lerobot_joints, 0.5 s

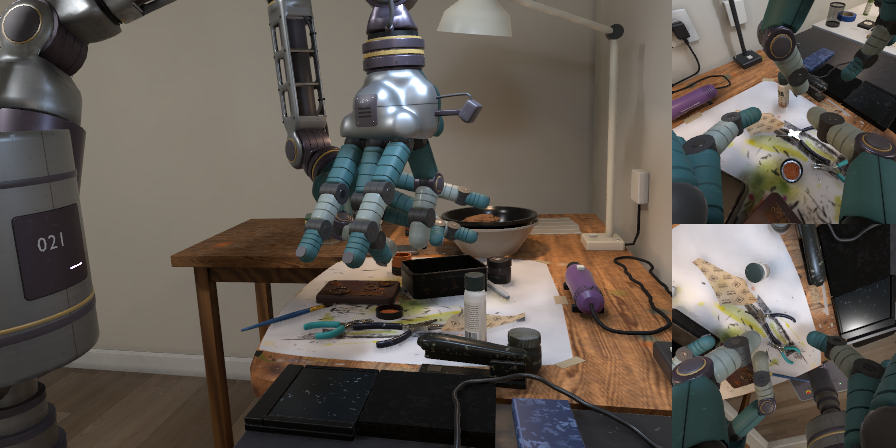R joints -36 65 -37 79 19 49 115, 772 3 163, 0 0 -100, -38 -93 1, 70, tips 0 -50 232, 37 164 207, 0 48 235, -37 162 209. L joints 9 57 -15 114 -60 -58 89, 767 107 137, 67 -62 -41, -68 -73 0, 70, tips 0 50 231, 37 -164 206, 0 -48 234, -37 -164 207. Torso joints 148. Camera 905 -774 340, -28 94 -19, 96 27 -7
{"right_j1.pos": -35.8, "right_j2.pos": 65.0, "right_j3.pos": -37.2, "right_j4.pos": 79.2, "right_j5.pos": 18.5, "right_j6.pos": 48.9, "right_j7.pos": 115.2, "right_grip.pos": 35, "right_thumb_x.pos": 0.0, "right_thumb_y.pos": -50.4, "right_thumb_z.pos": 231.7, "right_index_x.pos": 36.8, "right_index_y.pos": 163.7, "right_index_z.pos": 206.9, "right_middle_x.pos": 0.0, "right_middle_y.pos": 48.1, "right_middle_z.pos": 234.8, "right_ring_x.pos": -36.8, "right_ring_y.pos": 162.1, "right_ring_z.pos": 208.7, "left_j1.pos": 9.3, "left_j2.pos": 56.6, "left_j3.pos": -14.8, "left_j4.pos": 114.4, "left_j5.pos": -60.2, "left_j6.pos": -58.1, "left_j7.pos": 89.4, "left_grip.pos": 35, "left_thumb_x.pos": 0.0, "left_thumb_y.pos": 50.4, "left_thumb_z.pos": 231.4, "left_index_x.pos": 36.8, "left_index_y.pos": -164.4, "left_index_z.pos": 206.2, "left_middle_x.pos": 0.0, "left_middle_y.pos": -47.6, "left_middle_z.pos": 234.4, "left_ring_x.pos": -36.8, "left_ring_y.pos": -163.9, "left_ring_z.pos": 206.7, "t1.pos": 148.2}

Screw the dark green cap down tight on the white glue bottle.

{"done": true}
